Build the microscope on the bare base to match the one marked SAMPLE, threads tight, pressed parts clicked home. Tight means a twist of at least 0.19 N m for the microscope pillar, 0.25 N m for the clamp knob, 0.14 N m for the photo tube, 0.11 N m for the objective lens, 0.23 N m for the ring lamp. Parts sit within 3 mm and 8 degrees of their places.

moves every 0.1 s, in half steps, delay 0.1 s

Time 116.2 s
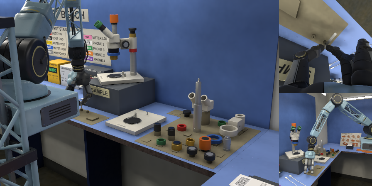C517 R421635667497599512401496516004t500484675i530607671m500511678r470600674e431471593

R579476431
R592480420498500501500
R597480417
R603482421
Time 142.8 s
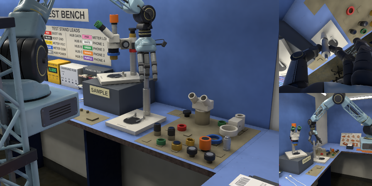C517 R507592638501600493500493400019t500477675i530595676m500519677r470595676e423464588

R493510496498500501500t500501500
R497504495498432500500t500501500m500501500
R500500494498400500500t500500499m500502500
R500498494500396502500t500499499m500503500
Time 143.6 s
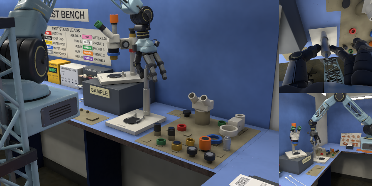C517 R506593637505600495573493432026t500474674i530595676m500523677r470595676e428458582

R502498500500402500500t500499501i500516491m500502501r500516491
R502500499500402500500t500498501i500520489r500517491
R502498499500402500500i500519488m500502501r500516490
R502500499500404502500t500499501i500514490r500515489
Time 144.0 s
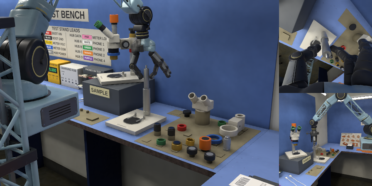C517 R506593637506600499600494496028t500473675i530611668m500524678r470610669e435453575

R504498501500404502500i500510492m500501500r500511491
R502500500500404500500i500507494m500501500r500509493
R502498500500404500500r500505496
R502498500500402500500i500502498
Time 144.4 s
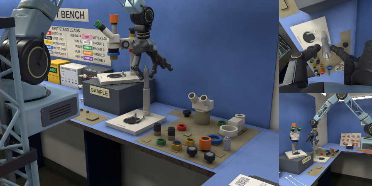C517 R506593638504600504574494567030t500472676i530623658m500526678r470624658e447450566

R504500501500402502500
R502500500500404502500
R502500500500404502500
R502498500500404500500
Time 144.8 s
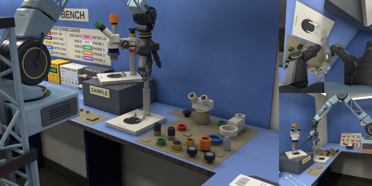C517 R506593638500600505522495597030t500472676i530624657m500526678r470625657e455449562

R501500502500402500500
R500500502500402500500
R500500502500400502500e541512484
R501500502500400500500
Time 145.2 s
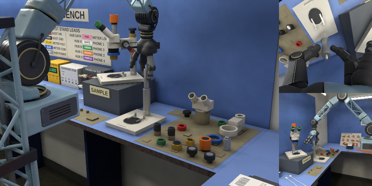C517 R506593638496600504446494584030t500472676i530624657m500526678r470624657e466451556

R500500502500398500500
R498500501500398500500
R500500500498396500500
R500500502498396500500t500502500m500498500
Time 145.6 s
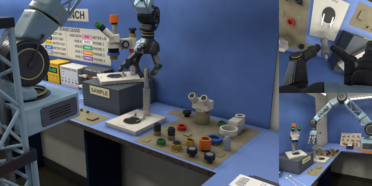C517 R506593638493600501407494535030t500472676i530624657m500526678r470624657e472453554

R498500501500394500500t500505500m500495500
R498500500500394500500
R499500498500394500500t500500501m500495500
R496500499498400500500t500503499m500496499
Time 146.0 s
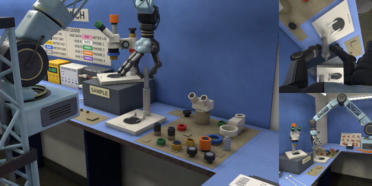C517 R506593638494600496408493461023t500475676i530624657m500522678r470624657e480457550

R498500501500462500500t500513495i500495504m500482493r500497502
R500500502500544500500t500523490i500493506m500469484r500494505
R500500500500596500500t500525489i500492506m500466482r500492506
R502498500500608500500t500525489i500492506m500466482r500492506
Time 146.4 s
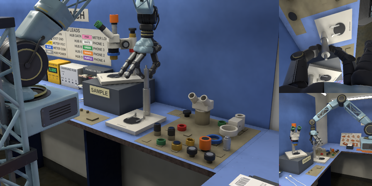C517 R506593638494600495412493454018t500477675i530619661m500518677r470620661e483458550

R502498499502608500500t500526489i500492506m500464481r500492506
R500498498502606500500i500492505r500492505
R500498498500606500500i500492505r500492505
R500498498500604502500t500525489i500492505r500492505
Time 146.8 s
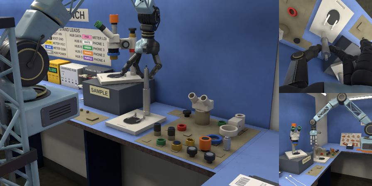C517 R506593638494600501407494537018t500478675i530608669m500518677r470609668e474454553

R500498498502602500500i500492505r500492505
R501498496502602500500i500492505r500492505
R499498496500602500500i500491504r500491504
R499498496500600500500
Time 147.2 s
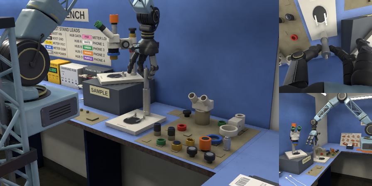C517 R506593638495600504448494585018t500478675i530601674m500519677r470601673e468452555

R499498496500598500500t500524490i500495502m500464482r500495502
R499498496500598500500
R499498496500598500500t500523490m500465482e448494528
R497498497500596500500t500522491m500466483
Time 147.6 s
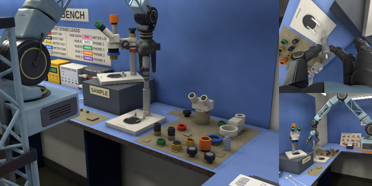C517 R507593638499600505516495599018t500478675i530595676m500519677r470595676e459450560

R497500497500596500500
R497500495500598500500t500521491m500467484
R497500495500598500500
R497500497500598500500
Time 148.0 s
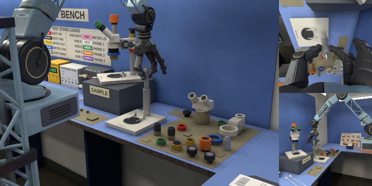C517 R507593638503600504575495566018t500478675i530594676m500519677r470595676e449450566

R497500497498596500500m500468484
R495500497498596500500
R495500497498598500500m500467484
R495500495500598500500
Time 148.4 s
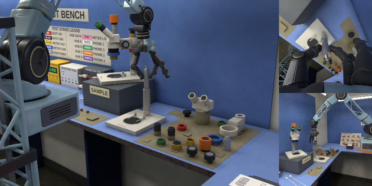C517 R506593638506600500600494503018t500478675i530594676m500519677r470595676e439452572

R495502497500598500500
R495502497498598500500
R495502497498598500500e457530541
R495502497498600500500
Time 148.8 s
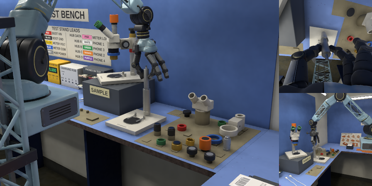C517 R506593638505600496578494438018t500478675i530594676m500519677r470595676e431456580

R495502495500602500500
R495502495500602502500t500520492m500469485
R495502495500602502500t500510497m500485494
R497504497498602501500t500501500m500501500
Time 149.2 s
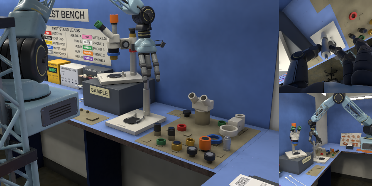C517 R506593638501600494517494402018t500477675i530594676m500518677r470595676e424462587

R497504497498586500500t500500499
R497504497498548500500t500500499m500501500
Rm500501500
Rt500500499m500502500
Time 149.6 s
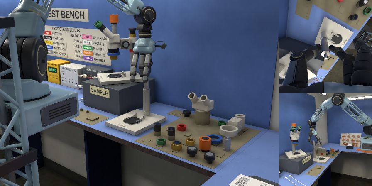C517 R505593639499600493468493405022t500475675i530594676m500520677r470595676e420467591

Rt500498500m500503500
R499502496500484502500m500503500
R499502496500448502500e507488489
R501500496500414500500
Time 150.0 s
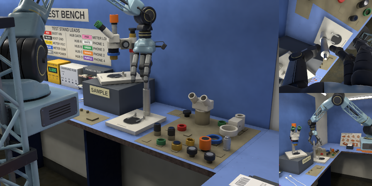C517 R505593638499600493476493403027t500472675i530594676m500523677r470595676e420467591

R499500498498398500500
R499498498500398500500
R500500498500398500500i500506497m500501500r500505498
R502498499500398500500i500515492m500502500r500515492
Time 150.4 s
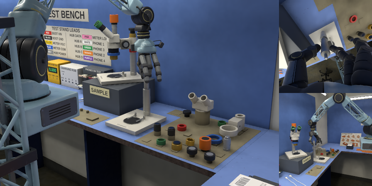C517 R505594637503600494544493411028t500472675i530594676m500523677r470595676e424462586

R500498498500400500500i500517491r500517491
R500498498500402500500i500516490r500516490
R502498500500402500500i500514490m500501501r500515489
R502498500500402502500i500513491r500512490
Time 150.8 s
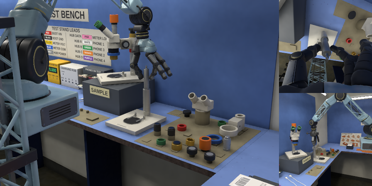C517 R506594637506600497592493462030t500472675i530613666m500525677r470613666e431455579

R502498500500404502500r500509493
R502498499500404500500t500500501i500506496
R502498499500404500500
R502500499500402500500
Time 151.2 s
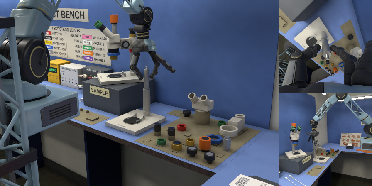C517 R506593637506600501595494530031t500472676i530625657m500526678r470625657e440451572

R504500501500402502500
R502498500500404502500i500501499
R502498500500404502500
R502500500500404500500
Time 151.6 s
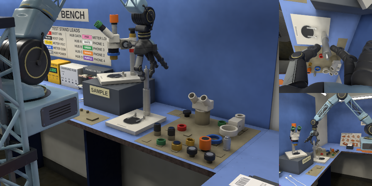C517 R506593638502600504554495584031t500472676i530623658m500526678r470624657e450449565

R502500500500404500500e543502476
R501500502500404500500
R500500502500402502500
R501500502500400502500
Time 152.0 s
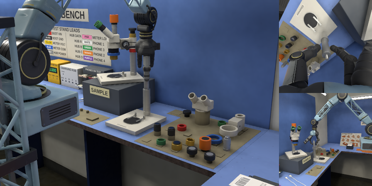C517 R506593638499600505488495599031t500472676i530623658m500526678r470624657e459450560

R502500500500400502500
R500500502500400500500
R500500502500400500500
R500500502500398500500
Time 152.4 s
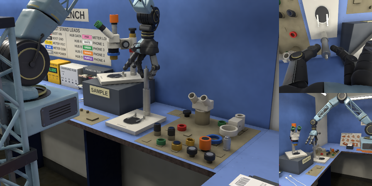C517 R506593638494600502426494566031t500472676i530623658m500526678r470624657e469452555

R500500500500396500500
R498500501500394500500t500504500m500497500
R498500501498394500500t500506500m500494500
R498500500498394500500t500506500e529516491
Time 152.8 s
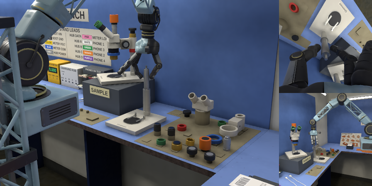C517 R506593638493600498400493498028t500474676i530623658m500525678r470624657e477455552

R498500500500396500500t500502499m500498499
R496500499500400500500t500506497i500499500m500491496r500499501
R498500501500462500500t500513494i500496503m500482492r500495504
R498500501500542500500t500520492i500493506m500473488r500492507
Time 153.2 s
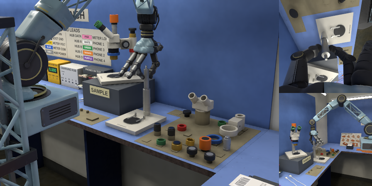C517 R506593638495600494426493433021t500476676i530621660m500520677r470624658e484459549

R500500502500594500500t500525489i500494505m500466483r500492507
R500498500502608500500t500526489i500495504m500465482r500492506
R502498500502610500500t500527488i500495503m500464481r500492506
R500498500502608500500i500495503r500493505
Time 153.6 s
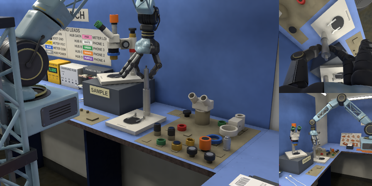C517 R506594638494600498401493490018t500478675i530613667m500519677r470614666e480457551

R500498500500606502500t500526489i500497502r500492505
R500498498500604502500t500525489i500494504m500464482r500495503
R500498498500602500500i500493504m500465482r500496502
R500498498500602498500i500496502r500496502
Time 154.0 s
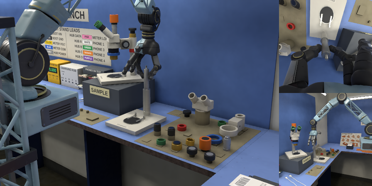C517 R506594638493600502421494561018t500478675i530607671m500519677r470606671e472453554

R500498498500602500500i500498501r500495502
R500498498502600500500t500524489i500497501m500466482r500495503
R500500498502598500500i500496502m500466483r500495502
R499498496500598500500t500524490r500495502
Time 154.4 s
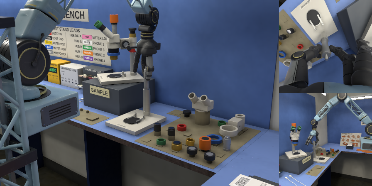C517 R506594638497600505481494598018t500478675i530601674m500519677r470601674e464451558

R499500496500598500500i500496502r500497501e445494529
R499500496500596500500m500465482r500497501
R499500498500596500500
R499500496500598500500t500523490i500498501m500466483
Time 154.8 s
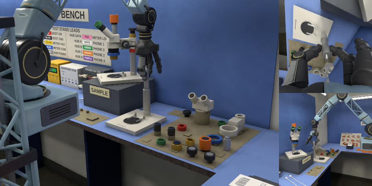C517 R506594638502600505555495583018t500478675i530597676m500519677r470595676e451449564

R497500495498598500500
R497500495498596500500t500522491m500467484
R497500495500596500500
R497500495500598500500
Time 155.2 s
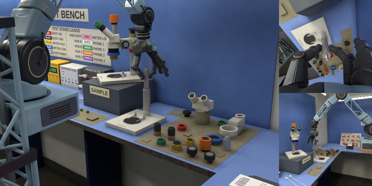C517 R506594638505600502593495537018t500479675i530596676m500520677r470595676e444451569

R497502495498598500500t500521491i500499500m500468484
R497502495498598500500m500468485
R495502495498598500500t500520491m500469485
R495502495500598500500i500499500
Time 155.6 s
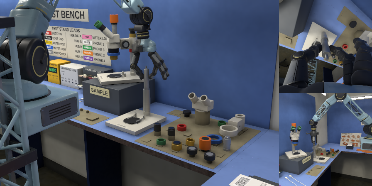C517 R506594638506600498595494468018t500478675i530595676m500519677r470595676e435454576

R495502495500598500500
R495502495498600500500
R495502495498602501500
R495504495500602502500t500520492m500470486
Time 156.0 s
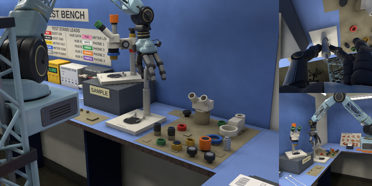C517 R506593638504600494551493414018t500478675i530594676m500519677r470595676e427459584

R495504495500602500500t500510497m500485495
R495504495498602500500t500501500m500500501e468538535
R495504497498586501500t500500499m500501500
R495504497498548501500t500500499m500501500
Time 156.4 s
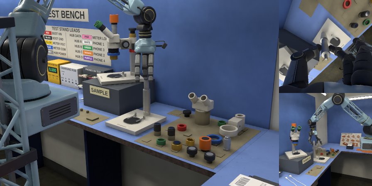C517 R506593638499600493475493403021t500475676i530594676m500520678r470595676e420467591

R497504495500516500500m500501499
R499504496t500500499m500502500
Rt500499500m500504500
R500504498498484501500
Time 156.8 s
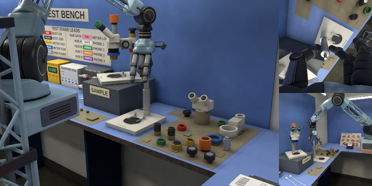C517 R505593638499600494468494406024t500473675i530594676m500521677r470595676e419468592

R499502498498446501500
R499500496500414502500
R499498496500398500500
R500498498500398500500
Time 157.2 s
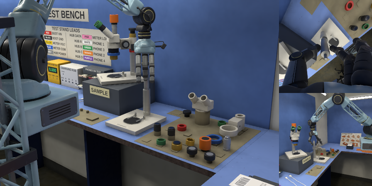C517 R505594638501600493509493401028t500473676i530594676m500524677r470595676e422465589

R500500500500398500500
R502498499500398500500i500502499r500502499
R503498497500398500500i500515492m500501500r500515492
R500498498500400500500t500499500i500520489m500502501r500520489e531474467
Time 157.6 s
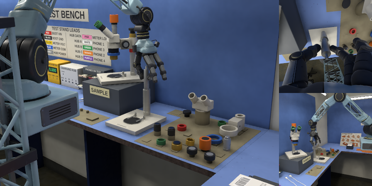C517 R506594637505600495573493432028t500473676i530595676m500524677r470596676e428458583

R500498500500402502500i500518490r500520488
R500500500500404502500i500515490r500516489
R504498499500404500500i500512491m500501500r500511492
R502500499500404500500i500509493r500507494
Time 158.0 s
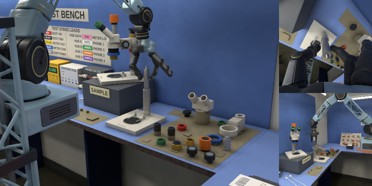C517 R506594637506600499600494496030t500472676i530617663m500525678r470620661e435454576

R502498500500402500500
R502498500500402500500i500502498r500503497
R504498499500404500500
R502498499500404502500i500502498
